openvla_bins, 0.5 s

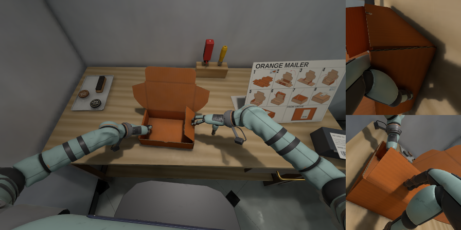R 130 57 627, -25 49 84, -89 -45 0, 81, tips 12 -10 103, 17 88 105, 4 90 105. L -137 65 715, 2 -9 100, -100 0 2, 3, tips 9 -31 104, 18 -46 104, 3 -48 104. Base. Head 5 52. Camera 654, -1 -55 -83

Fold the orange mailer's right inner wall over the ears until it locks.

108 128 149 143 142 63 255 128 128 128 128 127 129 128 128 128 128 128 128 128 128 128 0 128 128 128 128 128 128 128 128 128 128 128 128 128 128
